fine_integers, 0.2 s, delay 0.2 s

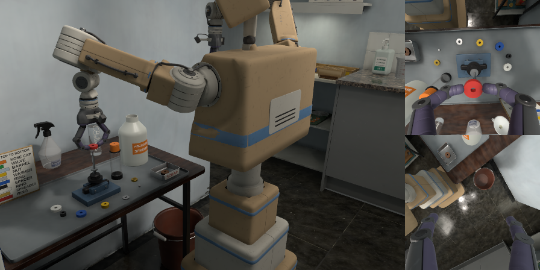R 356 -254 401, 0 0 -100, 79 -61 0, 126, tips 0 -74 146, 0 74 147. L 431 305 186, -1 0 -100, 0 100 0, 29, tips 0 24 130, 0 -21 130. Base. Camera -536 884 645, 60 -72 -35, -76 -64 2
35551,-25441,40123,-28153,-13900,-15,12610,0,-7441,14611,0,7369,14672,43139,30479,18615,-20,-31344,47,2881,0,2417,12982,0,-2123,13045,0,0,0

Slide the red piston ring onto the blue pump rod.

35547,-25456,40115,-28153,-13901,-21,12610,0,-7436,14613,0,7361,14675,43441,30982,18578,-3,-31388,-40,1381,0,2100,12864,0,-1634,12858,14,3,1
